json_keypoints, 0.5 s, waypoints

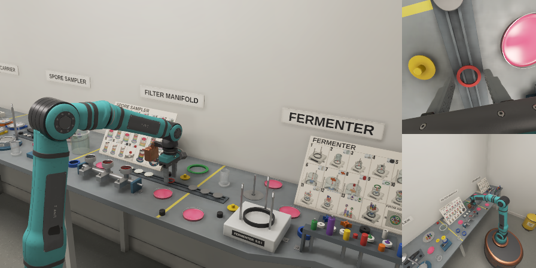R 667 125 34, 0 0 -100, -94 -35 0, 52. Base. Camera -167 -1050 745, 62 72 -33, 76 -64 3
{"arm": {"points": [667.1, 124.3, 153.9, 701.1, 137.2, 34.0, 633.4, 112.2, 33.9]}, "base": [0.0, 0.0, 0.000]}

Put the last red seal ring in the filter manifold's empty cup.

{"arm": {"points": [666.8, 125.4, 146.7, 697.8, 137.5, 26.7, 635.9, 113.9, 26.6]}, "base": [0.0, 0.1, 0.000]}
